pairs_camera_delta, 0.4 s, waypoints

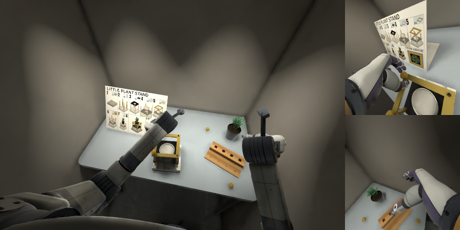R 351 91 570, 6 3 100, 99 8 -7, 96, tips 15 -12 123, 21 106 124, 4 106 125, -13 107 122, -28 104 102. L -82 92 770, 1 66 75, 67 56 -49, 30, tips 15 -25 124, 24 -70 125, 6 -70 126, -10 -41 66, -22 -39 60. Base. Camera 1647, 0 -66 -75

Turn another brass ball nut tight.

R: position x=+0 y=+0 z=-1 rotation rx=+0.2 ry=-0.2 rz=-0.1 thumb thumb_x=+0 thumb_y=+0 thumb_z=+0 index index_x=+0 index_y=+0 index_z=+0 ring ring_x=+0 ring_y=+0 ring_z=+0 | L: position x=+0 y=+0 z=-1 rotation rx=-0.5 ry=-2.2 rz=-1.8 grip=+1 thumb thumb_x=+0 thumb_y=+0 thumb_z=+0 index index_x=+0 index_y=+0 index_z=+1 ring ring_x=+0 ring_y=+0 ring_z=+0 little little_x=+0 little_y=+0 little_z=+0 | base forward=+0 left=+0 turn_left=+0.0
